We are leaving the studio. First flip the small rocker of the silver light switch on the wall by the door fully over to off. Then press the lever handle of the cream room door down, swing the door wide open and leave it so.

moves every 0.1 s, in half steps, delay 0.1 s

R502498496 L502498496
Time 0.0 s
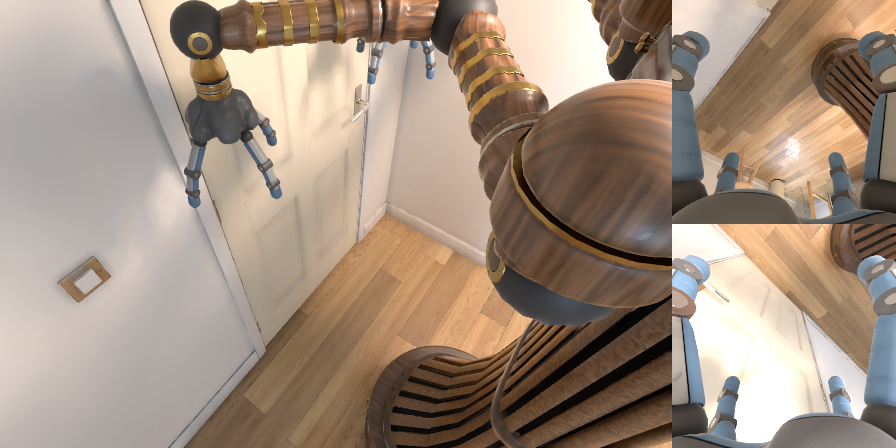C552 R542646506500600500440500420195t500390679i609500679m500609679r391500679e646587510 L450645403500600500560500580195t500610679i610500679m500390679r390500679e554578415

E501490
E502465
E504435
L499500496 E506413
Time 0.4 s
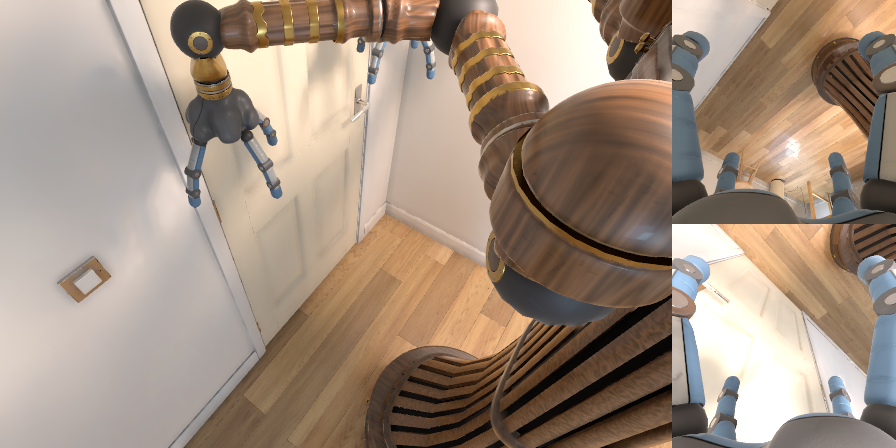C552 R543646506500600500440500420195t500390679i609500679m500609679r391500679e646587510 L451645403500600500560500580195t500610679i610500679m500390679r390500679e554577415

E506413
E504434
hold
L502498496
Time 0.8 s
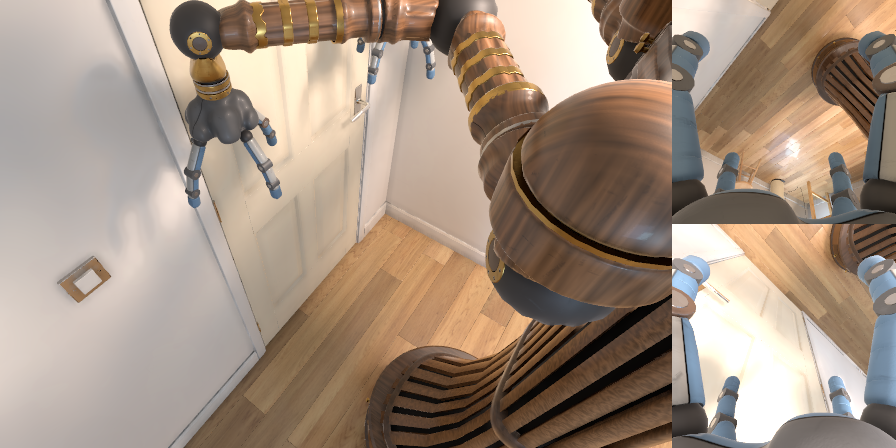C552 R542646506500600500440500420195t500390679i609500679m500609679r391500679e646587510 L450646403500600500560500580195t500610679i610500679m500390679r390500679e554578415

hold
hold
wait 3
R500500497
R500504497e496508501 L502506496e496510501
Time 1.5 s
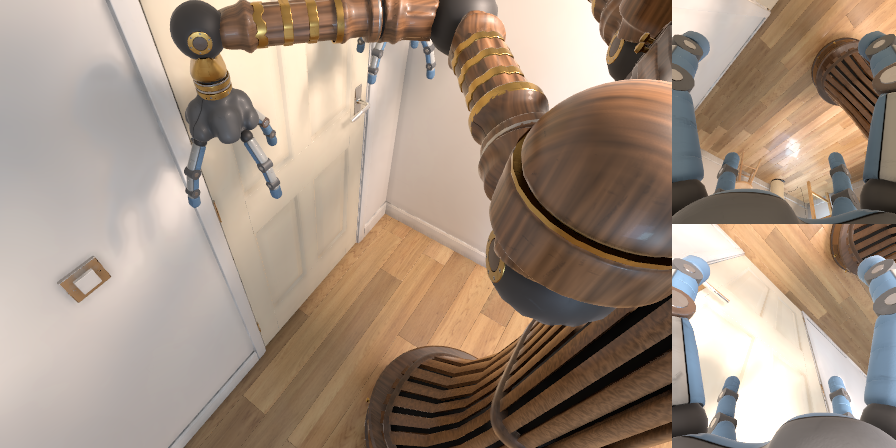C552 R542646506500600500440500420195t500390679i609500679m500609679r391500679e646587510 L450645403500600500560500580195t500610679i610500679m500390679r390500679e554578415

R501510494e496516501 L502514496e496516501
R501518494e496524501 L499520496e496522498
R500524497e496530501 L499524496e494528499
R500528497e496534501 L500530497e496536501
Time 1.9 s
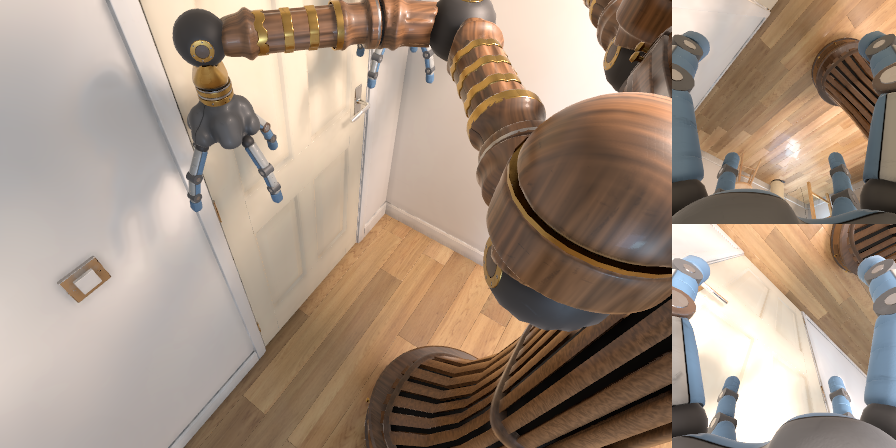C552 R542650506500600500440500420195t500390679i609500679m500609679r391500679e646591510 L450650403500600500560500580195t500610679i610500679m500390679r390500679e554582415

R500534497e496536501 L500534497e497538500
R501542494e496542501 L502542496e497544500
R502548496e496550501 L501548494e497550500
R500548497e496550501 L500550497e496550501
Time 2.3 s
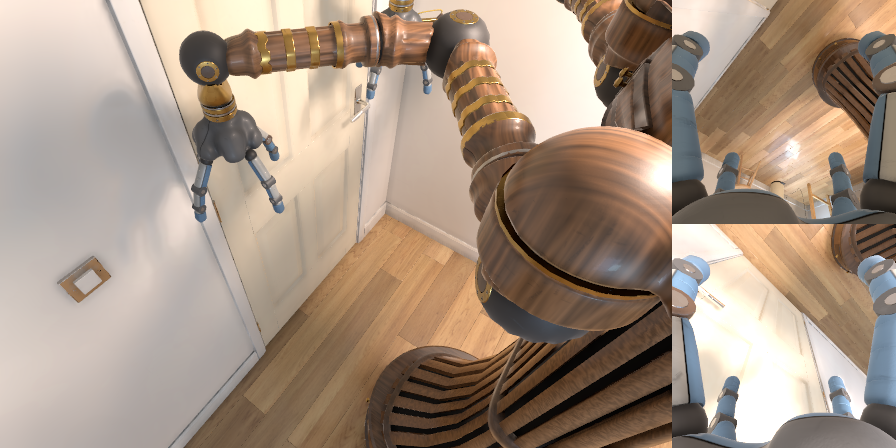C552 R542660506500600500440500420195t500390679i609500679m500609679r391500679e646600510 L450659403500600500560500580195t500610679i610500679m500390679r390500679e554591415

R500544497e496548501 L500546497e496548501
R499542496e496546501 L502542496e497546500
R501538494e496546501 L501540494e497544500
R502540496e496548501 L501542494e496546501
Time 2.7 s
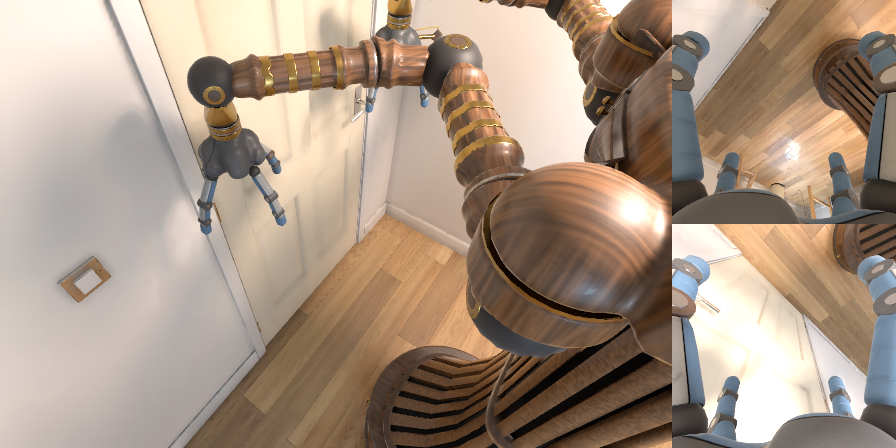C552 R542670506500600500440500420195t500390679i609500679m500609679r391500679e646610510 L451670403500600500560500580195t500610679i610500679m500390679r390500679e554601415

R502542496e496546501 L499542496e496546501
R500542497e496546501 L500542497e496546501
R500538497e496542501 L500538497e497544500
R500538497e496544501 L500540497e497544500
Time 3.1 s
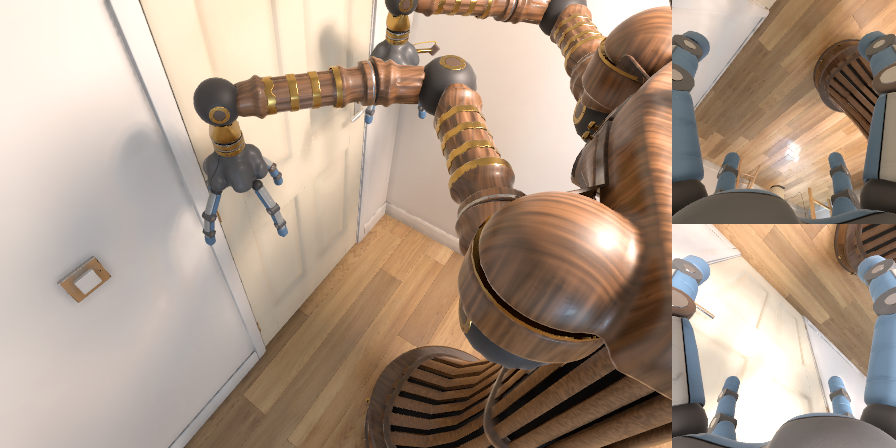C552 R542679506500600500440500420195t500390679i609500679m500609679r391500679e646620510 L450679403500600500560500580195t500610679i610500679m500390679r390500679e554610415

R501540494e496548501 L502542496e497546500
R501542494e496548501 L502544496e497548500
R500544497e496548501 L500544497e496548501
R500540497e496546501 L500542497e496546501
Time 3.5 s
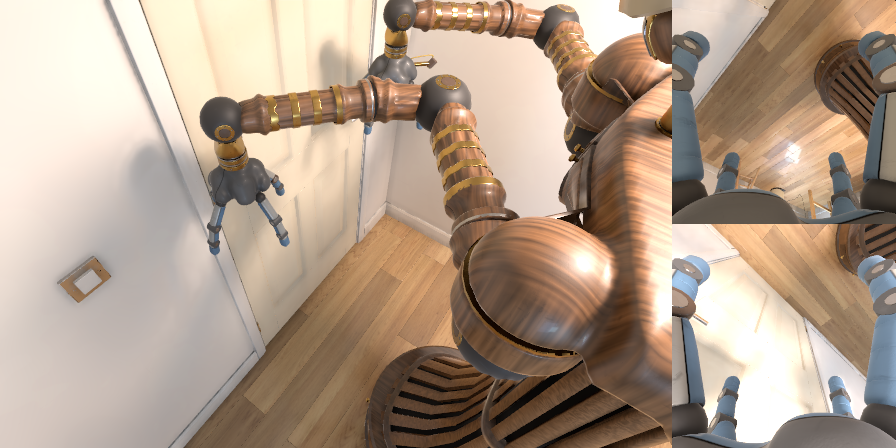C552 R542689506500600500440500420195t500390679i609500679m500609679r391500679e646630510 L451689403500600500560500580195t500610679i610500679m500390679r390500679e554620415

R500538497e496542501 L499538496e496544501
R502536496e496540501 L501538494e497542500
R502540496e496544501 L502542496e497544500
R500544497e496548501 L500544497e497548500
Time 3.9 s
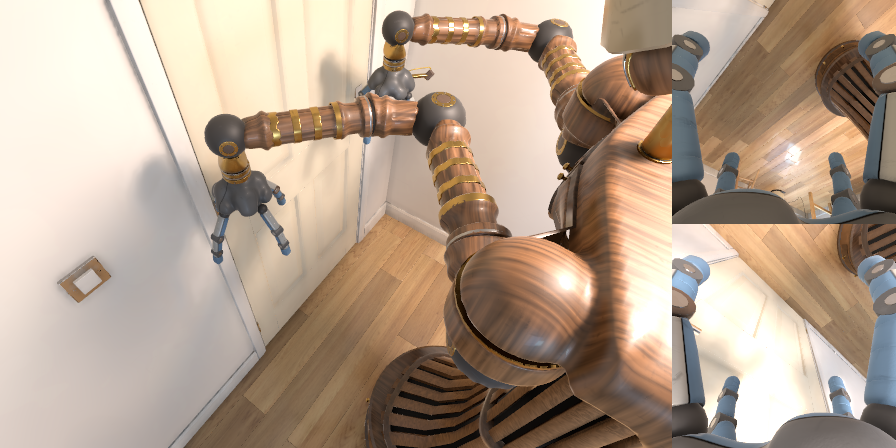C552 R542698506500600500440500420195t500390679i609500679m500609679r391500679e646638510 L451698402500600500560500580195t500610679i610500679m500390679r390500679e554629415

R500544497e496550501 L500544497e496548501
R499540496e496546501 L500542497e497546500
R499540496e496546501 L500542497e497546500
R500542497e496548501 L500542497e497548500
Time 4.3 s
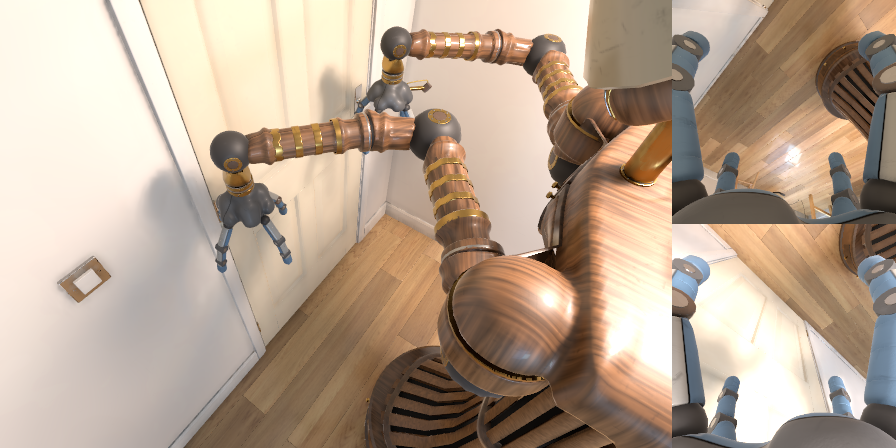C552 R542708506500600500440500420195t500390679i609500679m500609679r391500679e646648510 L450708403500600500560500580195t500610679i610500679m500390679r390500679e554639415

R502542496e497548500 L502542496e497548500
R502536496e497540500 L502536496e497540500
R500528497e496532501 L500530497e497532500
R500536497e496540501 L500536497e496538501
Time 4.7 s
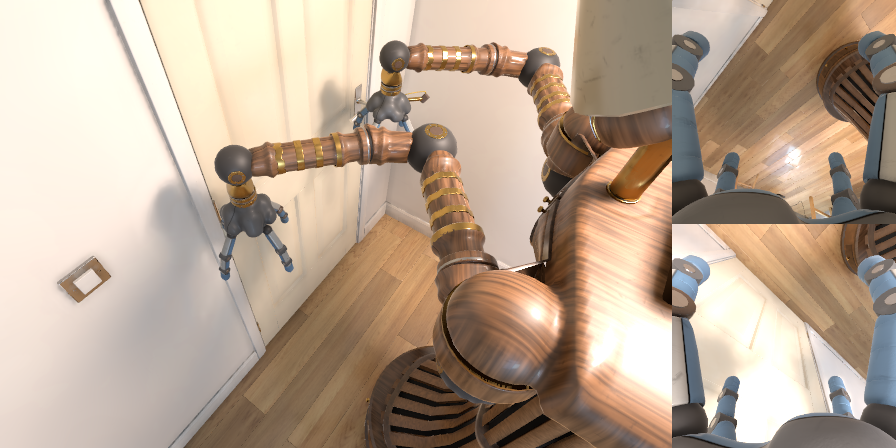C552 R542716506500600500440500420195t500390679i609500679m500609679r391500679e646657510 L451716403500600500560500580195t500610679i610500679m500390679r390500679e554647415

R500534497e496540501 L499536496e496540501
R500534497e496538501 L500536497e497540500
R500538497e496542501 L500538497e497542500
R502542496e496548501 L500542497e497546500
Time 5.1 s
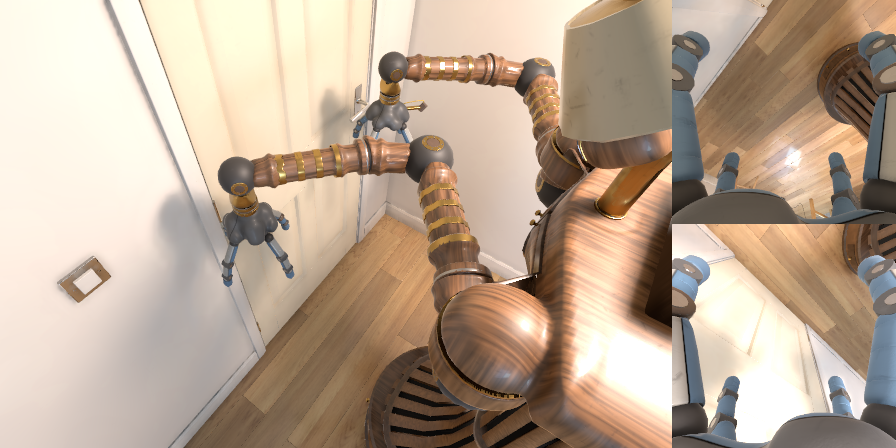C552 R542725506500600500440500420195t500390679i609500679m500609679r391500679e646665510 L451725403500600500560500580195t500610679i610500679m500390679r390500679e554656415

R500542497e497548500 L500542497e496546498
R500544497e496548501 L502546496e497550500
R500544497e496548501 L502546496e497550500
R500542497e496548501 L500544497e497548500
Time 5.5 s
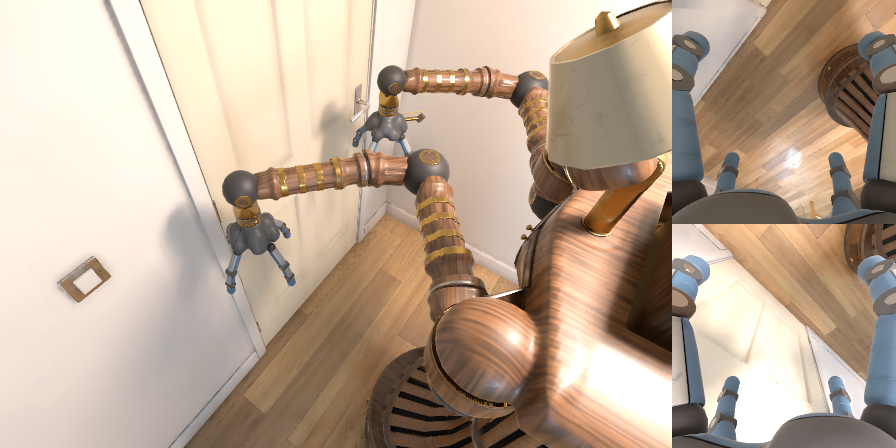C552 R542735506500600500440500420195t500390679i609500679m500609679r391500679e646675510 L451735403500600500560500580195t500610679i610500679m500390679r390500679e554666415

R500538497e496546501 L500540497e496546501
R500534497e496542501 L500534497e496542501
R500528497e496536501 L500528497e497536500
R502522496e496530501 L500522497e497530500
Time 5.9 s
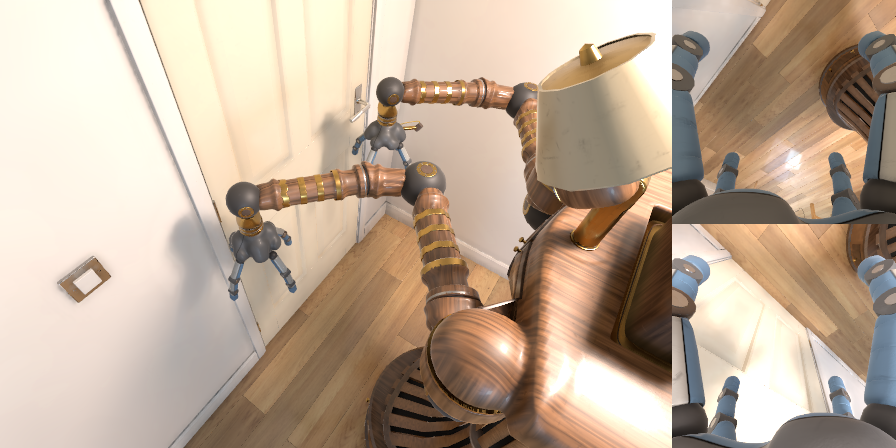C552 R542743506500600500440500420195t500390679i609500679m500609679r391500679e646684510 L451743403500600500560500580195t500610679i610500679m500390679r390500679e554675415

R502514496e496524501 L500516497e496524501
R500506497 L500508497
hold
hold
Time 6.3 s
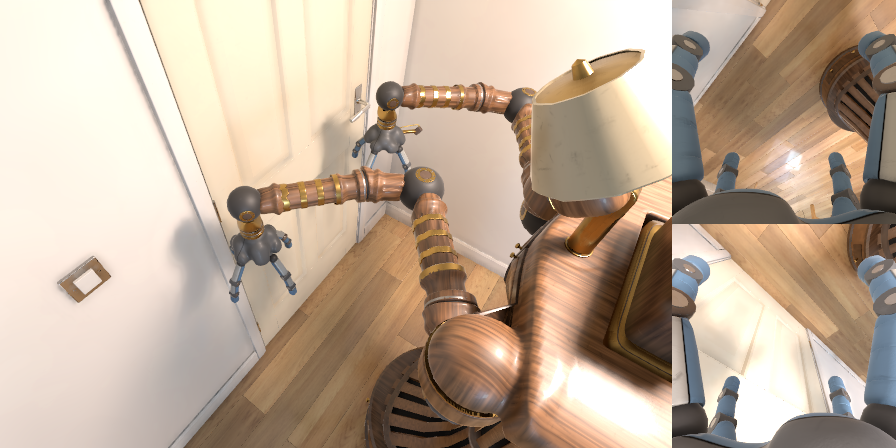C552 R542745506500600500440500420195t500390679i609500679m500609679r391500679e646687510 L450745403500600500560500580195t500610679i610500679m500390679r390500679e554677415

hold
R506500501 L494498492503496503500t500497500i496500500m500504500r504500500
R511500507 L484494484505490509500t500491500i491500500m500509500r509500500
R515500511 L477488475507486515500t500488500i488500500m500512500r512500500
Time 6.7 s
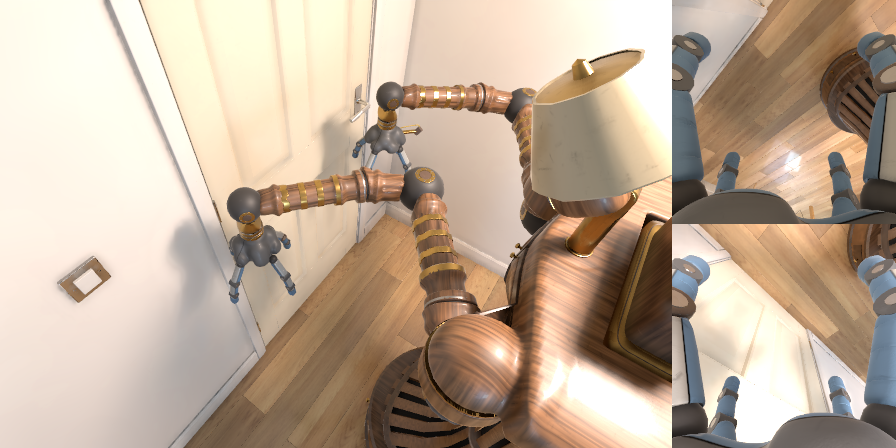C552 R543746507500600500440500420195t500390679i609500679m500609679r391500679e647687510 L449744401497600501557501582191t500606679i605500679m500395679r395500679e554677415

R519498513 L471486472508482519500t500490500i489500500m500511500r511500500
R524498516 L463484468509478524500t500493500i489500500m500511500r511500500
R526500522 L459482466511476525500t500495500i489500500m500511500r511500500
R532500528 L459480464510476528500t500495500i489500500m500511500r511500500
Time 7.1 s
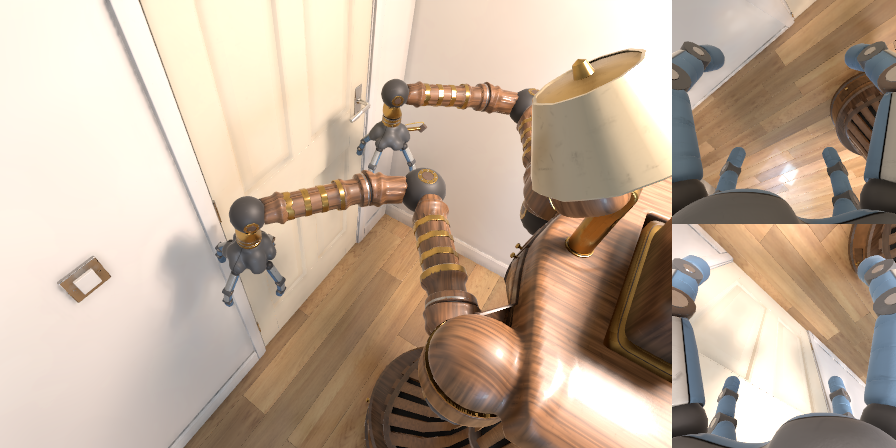C552 R548746511500600500440500420195t500390679i609500679m500609679r391500679e652687509 L440741395480598506543503590165t500594679i591500679m500409679r409500679e555679415

R536500530499498498500 L459480464510478528500t500494500i489500500m500511500r511500500
R538498530 L461480465510480528500t500492500i489500500m500511500r511500500
R538498530 L459480464509480529500t500492500i489500500m500511500r512500500
R538500533 L459480464510480531500t500491500i488500500m500512500r512500500
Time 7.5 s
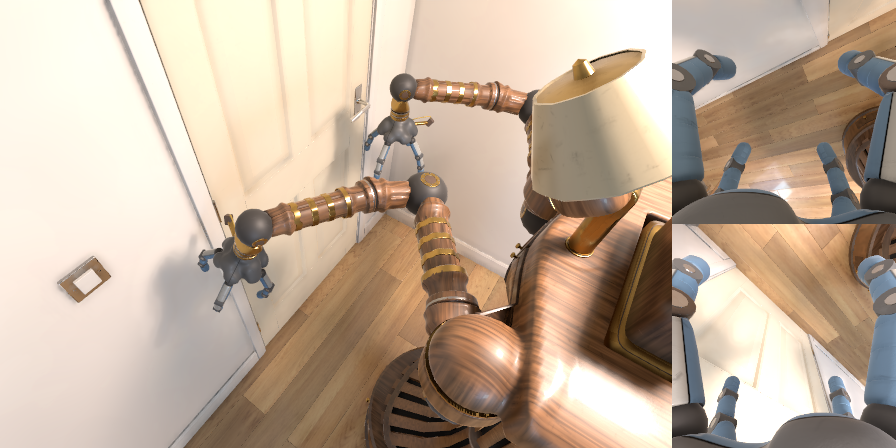C552 R556746519500600499441499420195t500390679i609500679m500609679r391500679e659687507 L431736388459591508527503596143t500585679i577500679m500423679r423500679e557683415

R539500535 L459480464510480531500t500491500i488500500m500512500r512500500
R541498534 L459480464510482531500t500491500i488500500m500512500r512500500
R540498532499498498500 L459478464510484534500t500491500i488500500m500512500r512500500
R538500533e518510493 L459478464510484534500t500491500i488500500m500512500r512500500
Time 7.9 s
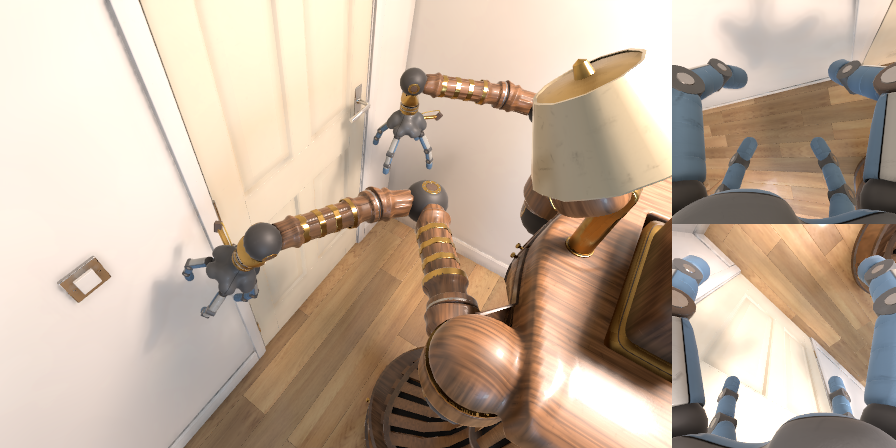C552 R565746527501600498441499419195t500390679i609500679m500609679r391500679e665686505 L421731380438578508513501599117t500574679i563500679m500437679r437500679e559691415

R538500533 L459478464511484532500t500489500i488500500m500512500r512500500
R538498533 L459478464510486534500t500488500i495500500m500505500r505500500
R540498532 L461478462510486534500t500488500i494500500m500506500r506500500
R540500532 L461476462511488535500t500487500e503566487
